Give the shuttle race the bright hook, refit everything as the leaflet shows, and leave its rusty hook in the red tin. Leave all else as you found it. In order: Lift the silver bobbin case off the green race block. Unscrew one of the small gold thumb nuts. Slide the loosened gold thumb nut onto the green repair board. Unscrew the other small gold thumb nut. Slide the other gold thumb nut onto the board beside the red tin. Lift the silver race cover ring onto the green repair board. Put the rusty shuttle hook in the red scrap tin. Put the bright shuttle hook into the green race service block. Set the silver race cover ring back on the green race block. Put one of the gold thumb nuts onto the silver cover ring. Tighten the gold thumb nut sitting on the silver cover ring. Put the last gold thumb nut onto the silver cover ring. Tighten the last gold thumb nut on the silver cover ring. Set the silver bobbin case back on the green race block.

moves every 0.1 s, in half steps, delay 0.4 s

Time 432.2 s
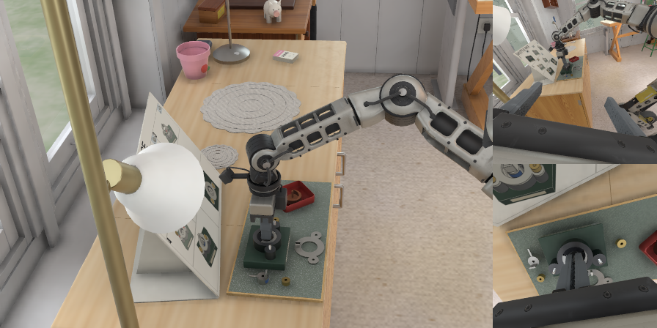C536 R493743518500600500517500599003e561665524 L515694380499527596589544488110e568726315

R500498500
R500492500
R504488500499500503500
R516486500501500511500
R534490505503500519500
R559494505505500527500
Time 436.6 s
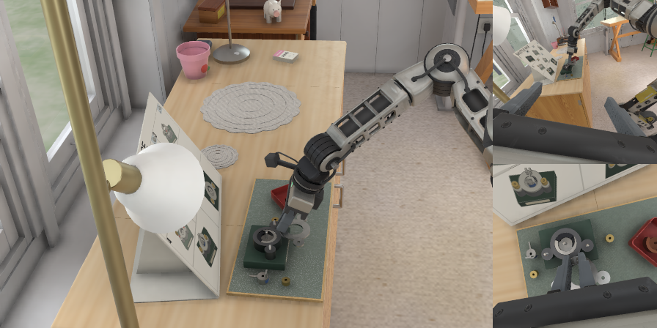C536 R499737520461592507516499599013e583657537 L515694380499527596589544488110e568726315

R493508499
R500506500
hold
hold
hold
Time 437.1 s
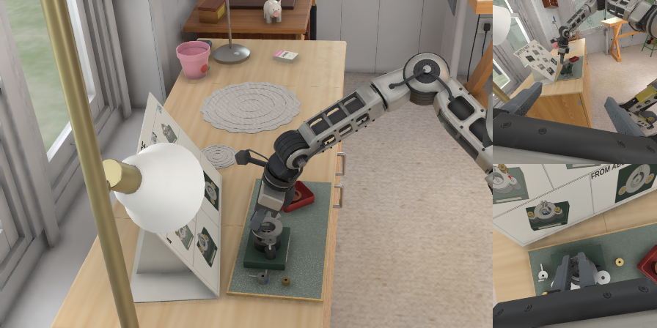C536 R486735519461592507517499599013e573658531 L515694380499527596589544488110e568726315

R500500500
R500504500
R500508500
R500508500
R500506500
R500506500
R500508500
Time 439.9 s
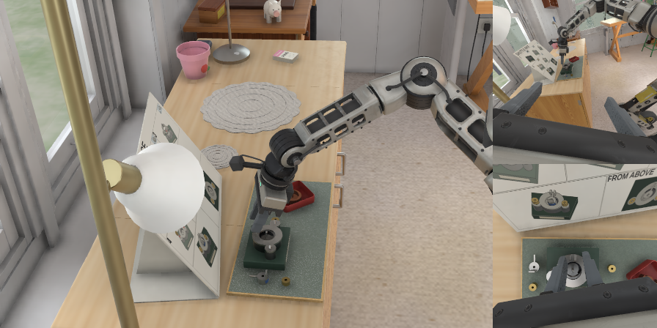C536 R487735521467594506487489599027e572660532 L515694380499527596589544488110e568726315

R527570551510394472500
R519570526506404477500
R510552510501420481500e467520481
R505530504501450488500e477508483
R500510500500480496500e489504492
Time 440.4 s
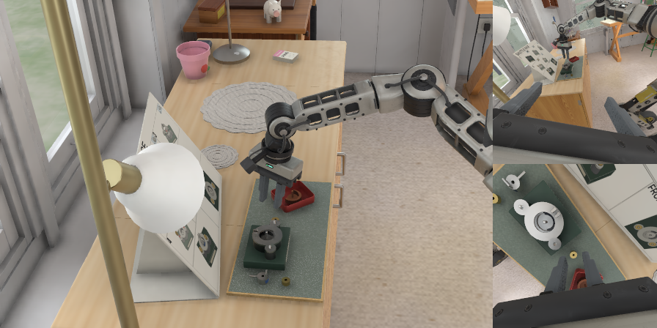C536 R497737539489599501413490547027e574668537 L515694380499527596589544488110e568726315

R500502500500496500500e499498498
hold
hold
R500510500
R500522500
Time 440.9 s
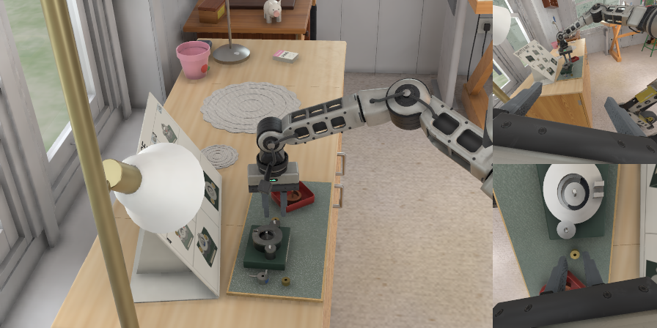C536 R499747541501600500400501501027e567673534 L515694380499527596589544488110e568726315

R500526500
R500522500
R500516500499500503500
R500512500
R500508500
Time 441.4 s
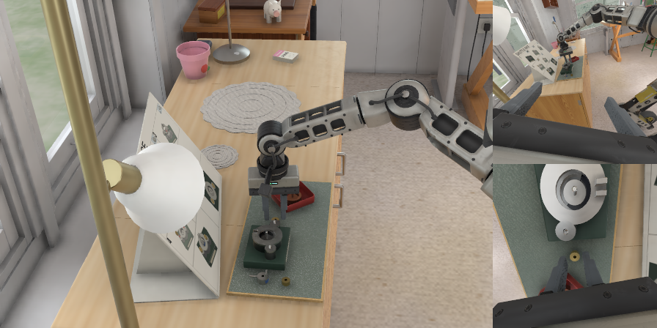C536 R499750541501600500400501501027e567673534 L515694380499527596589544488110e568726315

hold
hold
R500498500
hold
hold
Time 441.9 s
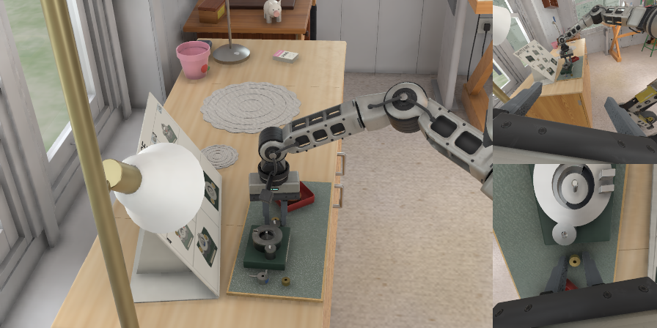C536 R499753541500600500400500501027e567675534 L515694380499527596589544488110e568726315

R500500500500500500473
hold
hold
hold
R500498500
R500492500
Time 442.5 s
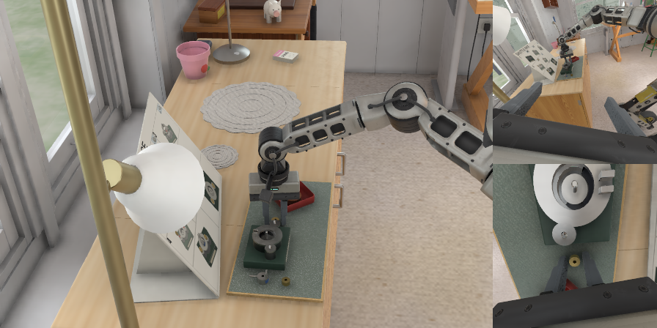C536 R499753541500600500400500501015e567675534 L515694380499527596589544488110e568726315

R499482498500486500500
R500472496500462500500
R500460487500434500500
R499446473500414500500
R499444460502404499500
R499448451502400499500
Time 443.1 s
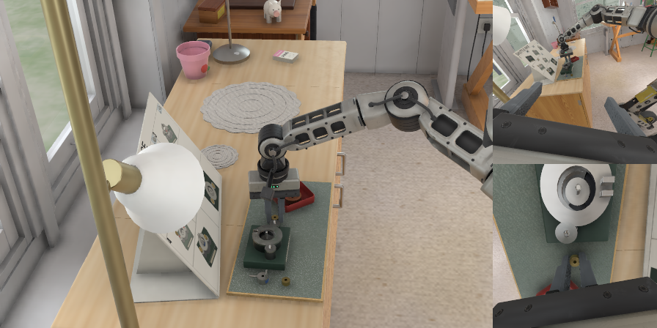C536 R498751541499600500400499493015e567674534 L515694380499527596589544488110e568726315

R498464454499406498500
R500482462499420498500
R500498475500446500500
R499508489500476500500
R499508498
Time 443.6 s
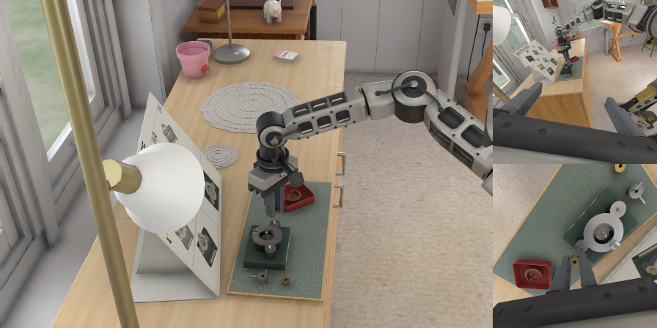C536 R498738532500600500437500423015e569669534 L515694380499527596589544488110e568726315

hold
R501500502
hold
hold
R500504500
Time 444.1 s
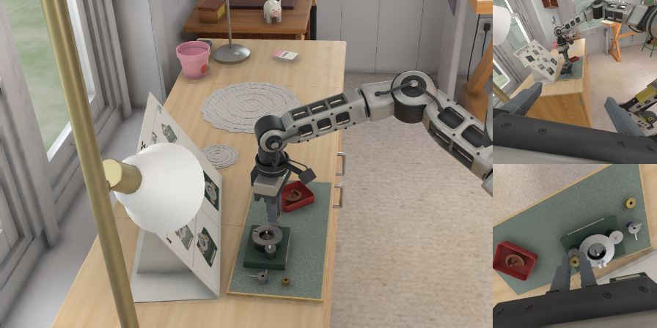C536 R498738527500600500465500406015e568668533 L515694380499527596589544488110e568726315

R500510500498500501500
R500512500
R500508500
R500504500
R500504500
R500506500
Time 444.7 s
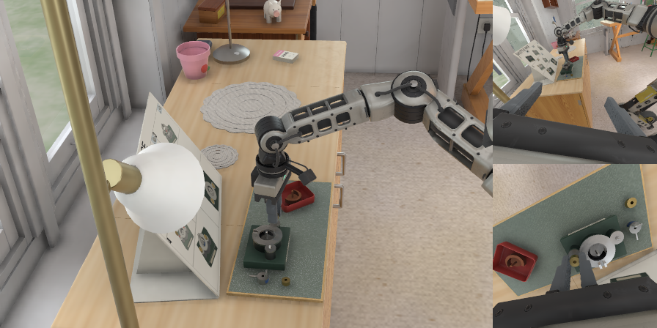C536 R498739528500600500464500407015e569669533 L515694380499527596589544488110e568726315

R500506500
hold
hold
hold
R500504500500508500500
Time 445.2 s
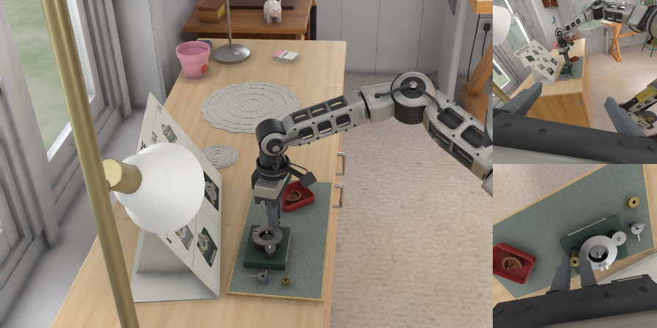C536 R498740528500600499464499407015e568669533 L515694380499527596589544488110e568726315

R500504500500546500500
R500504500500588500500e499496498
R500504500499610498500
R500504500499616498500
R500504500499616498500
R500504500499616498500
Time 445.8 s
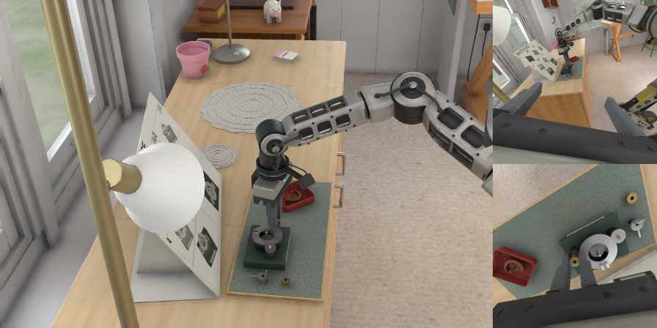C536 R498740528500600499452499412015e568669533 L515694380499527596589544488110e568726315

R502504499499616498500e499492494
R502504499499616498500
R502504499499616498500
R500504500499616498500
R500504500499616498500
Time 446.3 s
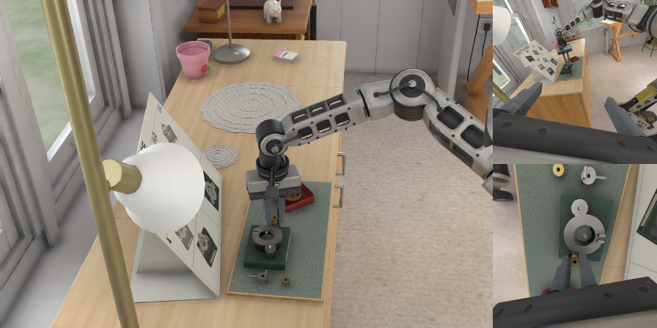C536 R498740528500600499400500495015e568666531 L515694380499527596589544488110e568726315

R502504499499616498500
R502504499499616498500
R502504499499614498500e499498498
R502504499499614498500
R502504499497616499500e499504503
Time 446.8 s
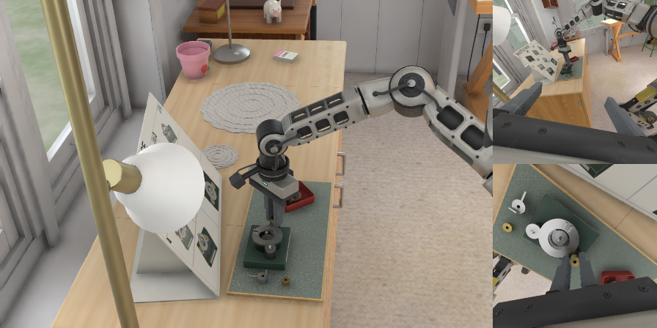C536 R498740528500600500446500584015e567662528 L515694380499527596589544488110e568726315

R502504499499616498500e501504502
R502502499499614498500e502504504
R502502499497614499500
R502502499497616499500e498502501
R500502500499616498500
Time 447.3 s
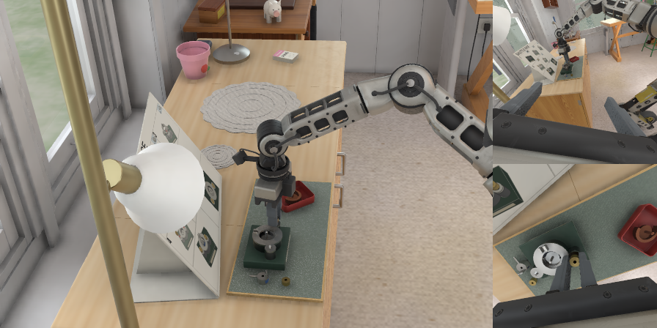C536 R498740528499600500546500589015e566661526 L515694380499527596589544488110e568726315

R500502500499614498500e500502500
R502502499499614498500e501506506
R502502499497614499500e502502504
R502502499497614499500
R500502500499606498500
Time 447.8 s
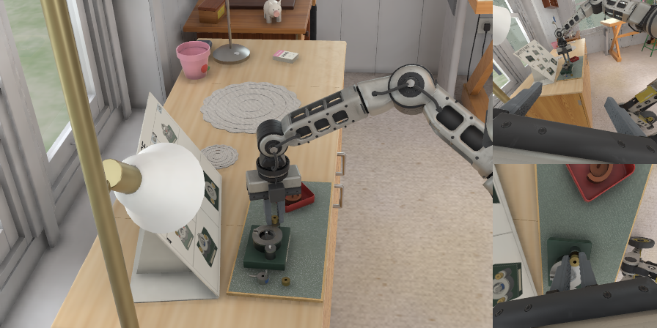C536 R498740528500600500600500504015e566660526 L515694380499527596589544488110e568726315

R500502500499568498500
R500502500499526498500
hold
hold
R500502500500500500510
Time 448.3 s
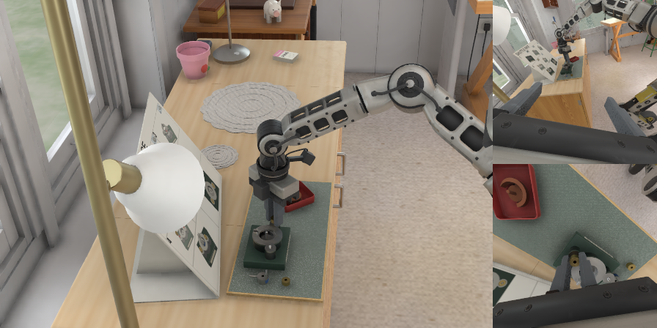C536 R498740528499600500556500417015e565659525 L515694380499527596589544488110e568726315

hold
hold
R500500500
R500500500500474500500e506508511
R500500500500430500500
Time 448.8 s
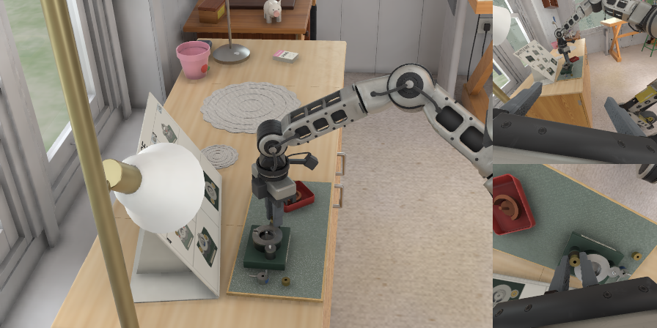C536 R498741528500600500546500411025e565658524 L515694380499527596589544488110e568726315

R500500500500398500500
R500500500500386500500
R500500500501384502500
R501500502501384502500
R500500500500384500500e508518516
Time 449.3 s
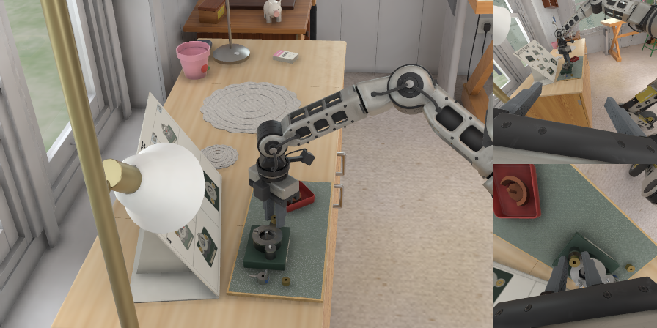C536 R498741528500600499572500431025e566660526 L515694380499527596589544488110e568726315

R500500500500386500500
R500500500500386500500
R500500500501384502500
R500500500501384502500
R500500500500384500500e504518512
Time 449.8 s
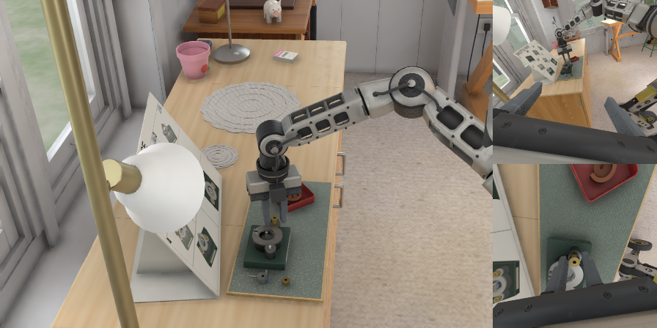C536 R498741527500600499596500529025e567664529 L515694380499527596589544488110e568726315

R500500500500386500500
R500502500500386500500
R500500500501384502500
R500500500499384503500
R500500500500384500500
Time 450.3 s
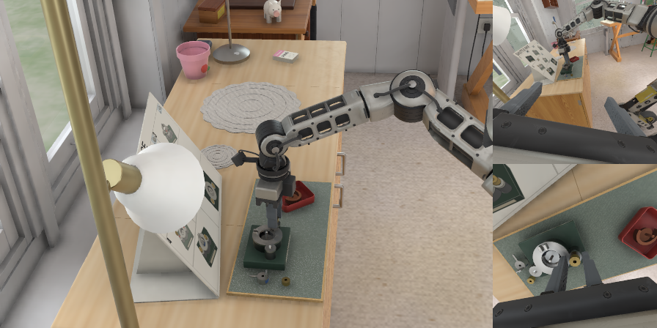C536 R498741528500600499522500598025e568668532 L515694380499527596589544488110e568726315

R500500500500386500500
R500500500500386500500e500492496
R500500500501384502500
R499498498501384502500
R500502500500384500500e499500498
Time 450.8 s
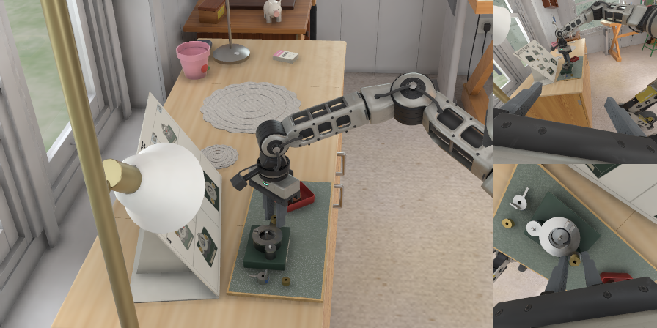C536 R498741528500600499426500567025e569670534 L515694380499527596589544488110e568726315

R500502500500384500500
R500498500500384500500
R501500502500386500500e499498498
R500500500501386502500
R499498498501410502500
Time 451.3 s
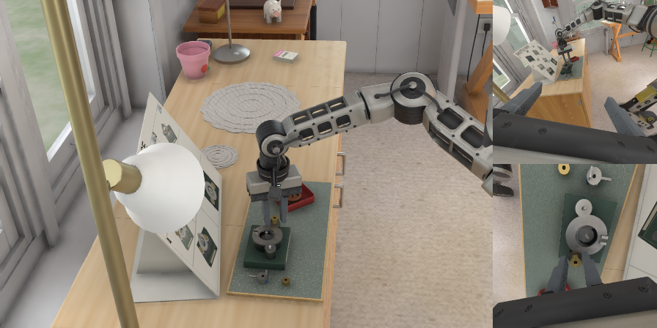C536 R498741528500600499405500468025e569670533 L515694380499527596589544488110e568726315

R500500500500454500500
hold
hold
hold
R500500500500500500475
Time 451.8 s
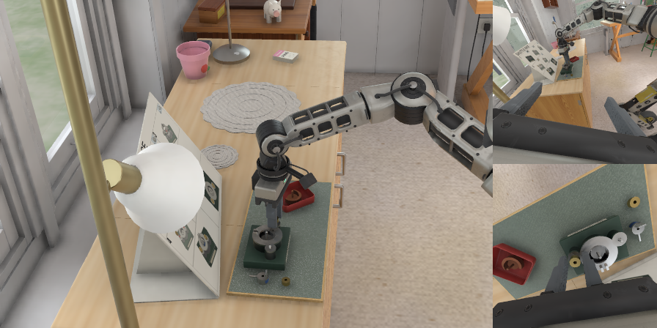C536 R498741528500600499468499405025e569670534 L515694380499527596589544488110e568726315

hold
hold
hold
R500500500500526500500
R500500500500570500500
R500500500500602500500
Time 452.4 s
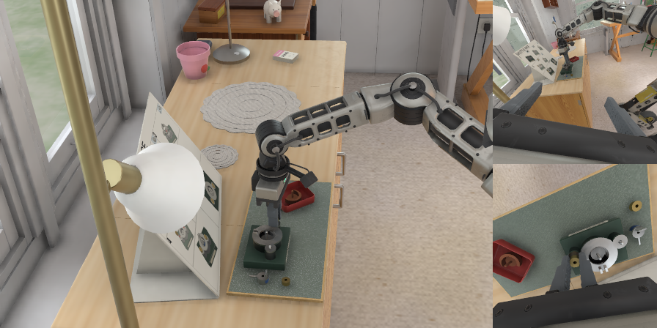C536 R498741528500600499470499405015e568670534 L515694380499527596589544488110e568726315

R500500500499612498500
R501500502499614498500
R501500502499614498500e499490494
R501502502499614498500
R501502502499614498500
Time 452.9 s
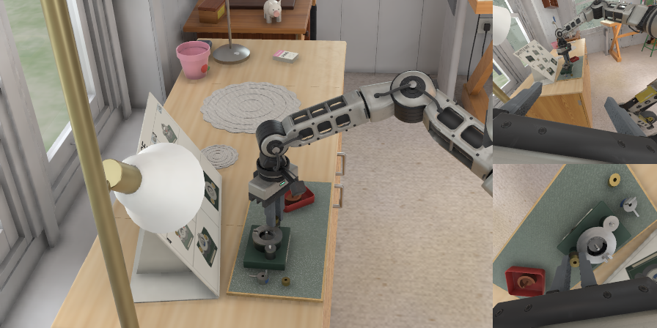C536 R498741527499600499425499434015e568668533 L515694380499527596589544488110e568726315

R501502502499616498500
R503502501499616498500
R503502501499614498500e497488490
R503502501499614498500
R503502501499614498500
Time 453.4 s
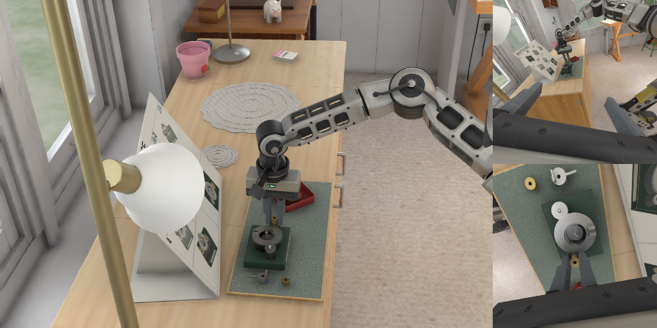C536 R498741527500600499405500531015e567665530 L515694380499527596589544488110e568726315

R503502501499614498500e497496495
R503502501499614498500e497502499
R503502501498614496500e499504503
R503502501498614496500
R502502499499614498500e501502502
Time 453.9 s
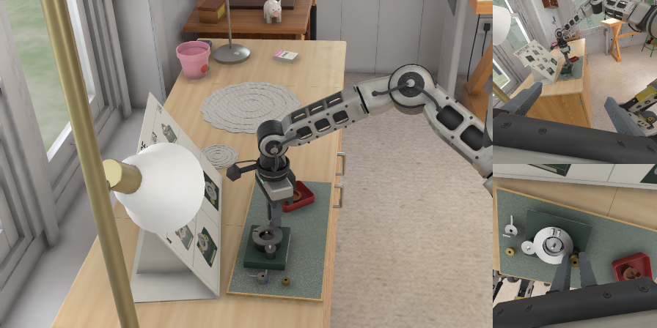C536 R498741528499600500480500598015e566661527 L515694380499527596589544488110e568726315

R502502499499614498500
R502502499499616498500e503502501
R502502499499616498500e502504504
R502502499497614499500e501502502
R502502499497614499500e500500500
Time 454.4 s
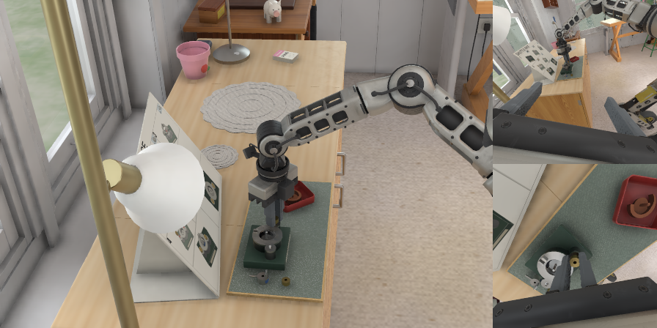C536 R498741528499600500574501567015e566661527 L515694380499527596589544488110e568726315

R502502499499614498500e500500500
R502502499499614498500e501502502
R502502499497614499500e500500500
R502502499497590499500
R502502499499546498500
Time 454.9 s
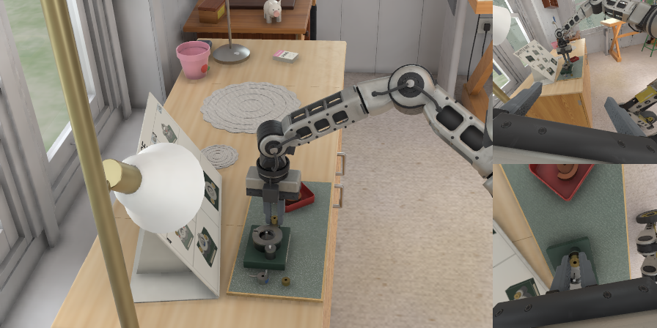C536 R498741528499600500595501469015e566661527 L515694380499527596589544488110e568726315

hold
hold
R500502500499498498510
hold
hold
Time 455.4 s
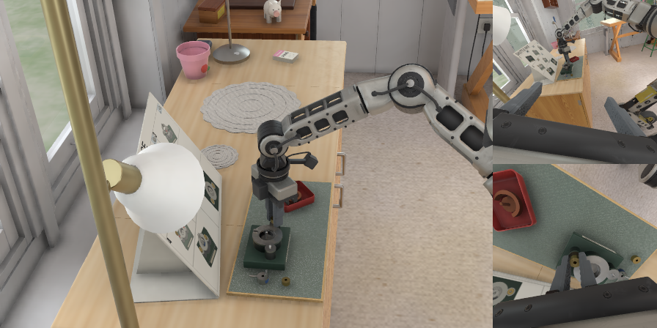C536 R498741528499600500550500413015e566660526 L515694380499527596589544488110e568726315

hold
R500498500500492500500
R500500500500454500500
R500500500501410502500
R500500500501388502500e508518519
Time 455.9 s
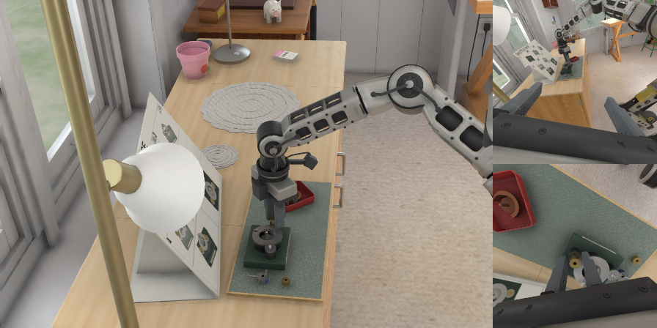C536 R498741528500600499550499414025e566660526 L515694380499527596589544488110e568726315

R500500500500386500500
R500500500500386500500
R500500500501384502500
R500500500501384502500
R500500500500384500500e505518513
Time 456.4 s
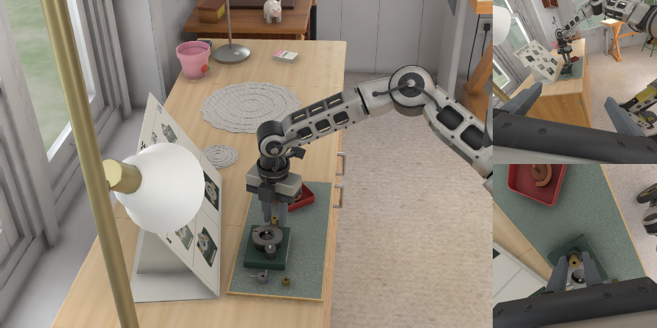C536 R498741528500600499592500462025e567662528 L515694380499527596589544488110e568726315

R500500500500384500500
R500500500500386500500
R500500500501386502500
R500500500501384502500
R500500500500384500500
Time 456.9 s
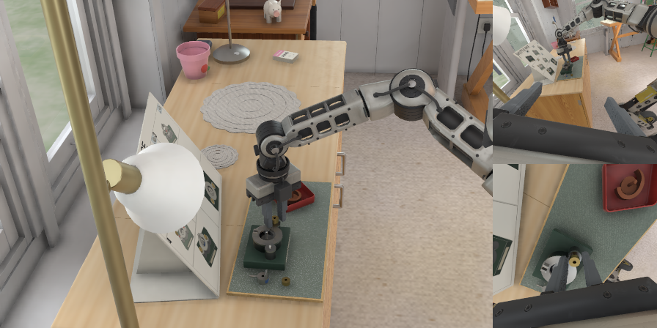C536 R498741527500600499579500562025e568666531 L515694380499527596589544488110e568726315

R500500500500384500500
R500500500500386500500
R500500500500386500500
R500500500500384500500e499498498
R500500500499384503500
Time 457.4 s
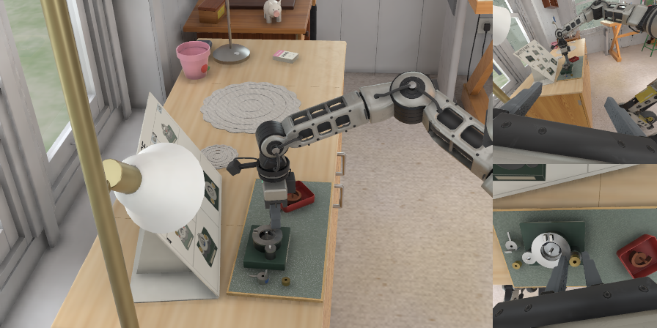C536 R498741528500600500485500599025e568669533 L515694380499527596589544488110e568726315

R499500498499384503500
R500502500500384500500e498496496
R500500500500384500500
R500498500501386502500
R501502502501386502500e499496498
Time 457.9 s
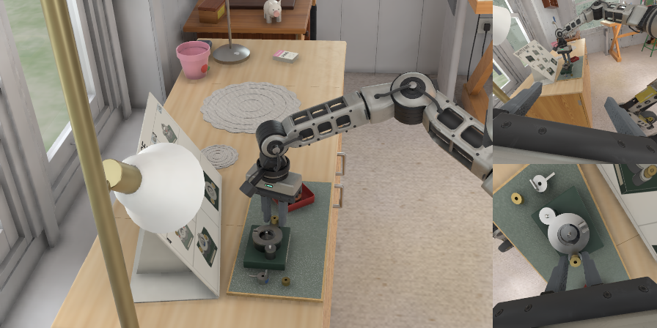C536 R498741528499600499407500536025e569670534 L515694380499527596589544488110e568726315

R500502500500384500500
R497498499500384500500
R500500500500392500500
R500500500501432502500
R500500500501474502500
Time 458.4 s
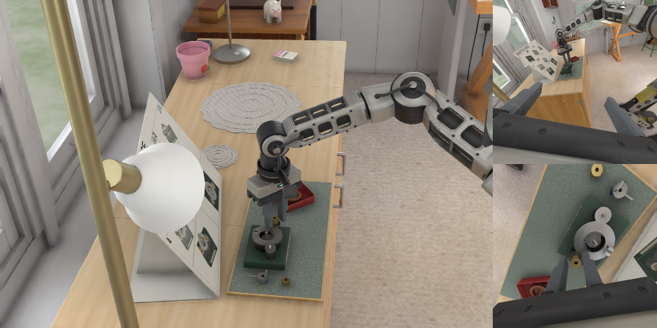C536 R498741528499600499423499436025e569669533 L515694380499527596589544488110e568726315

R500500500500496500500
hold
R500500500500500500475
hold
hold
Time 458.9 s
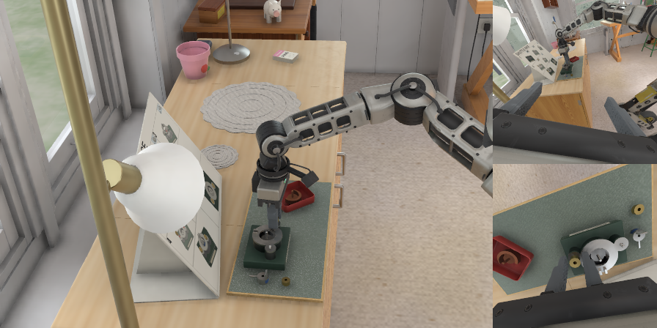C536 R498741528499600499475499403025e569670534 L515694380499527596589544488110e568726315

hold
R500500500500508500500
R500500500500548500500
R500500500499590498500e498496496
R500500500499610498500
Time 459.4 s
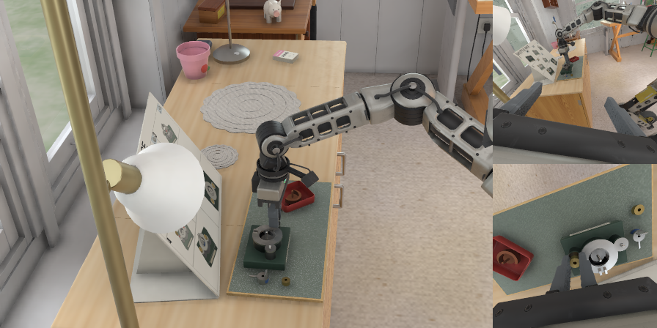C536 R498741528499600499475499403015e569670534 L515694380499527596589544488110e568726315

R500500500499614498500
R501500502499614498500
R501500502499614498500e497492495
R501500502499614498500
R501500502499614498500
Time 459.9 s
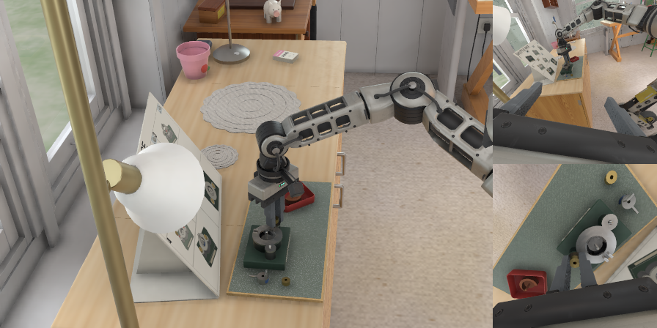C536 R498741527499600499422499438015e568669533 L515694380499527596589544488110e568726315

R501500502499614498500
R503500501499614498500
R503500501501614497500
R503500501501616497500
R503500501499616498500e494490489
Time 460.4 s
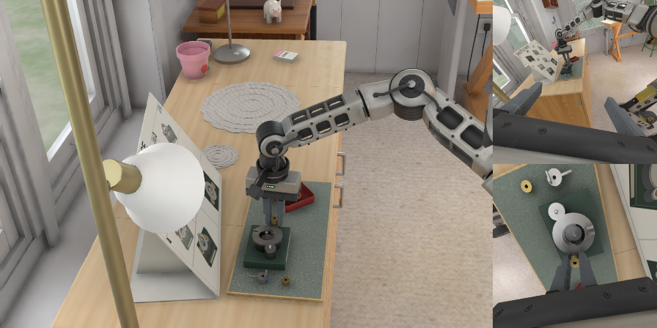C536 R498741527499600499407500536015e568666531 L515694380499527596589544488110e568726315

R503500501499614498500
R503500501499614498500e497496495
R503500501499614498500
R503500501498614496500e498502501
R502500499496614497500e500504504
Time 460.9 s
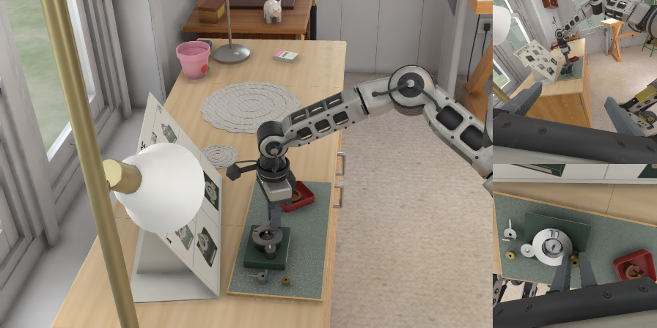C536 R498741528499600500485500599015e566662528 L515694380499527596589544488110e568726315

R502500499497614499500e502504504
R502500499499614498500e502500499
R502500499499614498500e503500501
R502500499499616498500e501502502
R502500499499616498500e500500500
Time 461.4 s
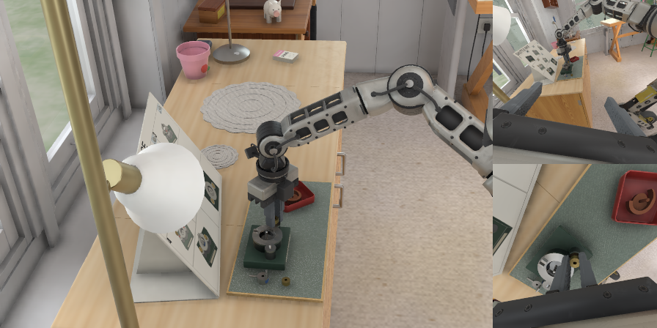C536 R498741528500600500578501563015e566661527 L515694380499527596589544488110e568726315

R502500499499614498500e500500500
R502500499497614499500e499498498
R502500499497606499500
R502500499499568498500
R500500500499526498500
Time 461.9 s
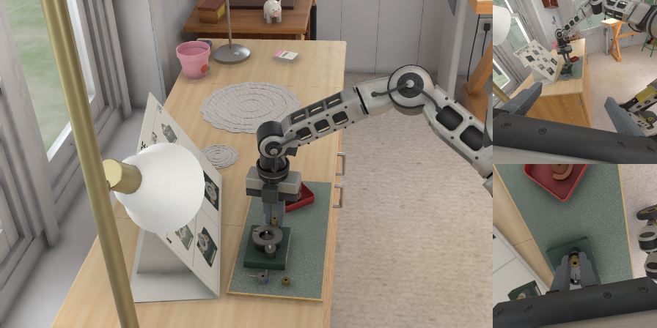C536 R498741528500600500593500463015e566661527 L515694380499527596589544488110e568726315

hold
hold
R500500500500500500510
hold
hold
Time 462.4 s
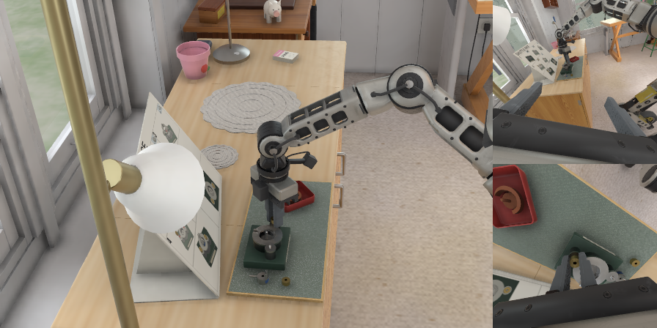C536 R498741528500600499555500416015e565660525 L515694380499527596589544488110e568726315

hold
R500500500500492500500
R500500500500452500500
R502500499500408500500e508518519
R500500500500388500500
R500500500500384500500
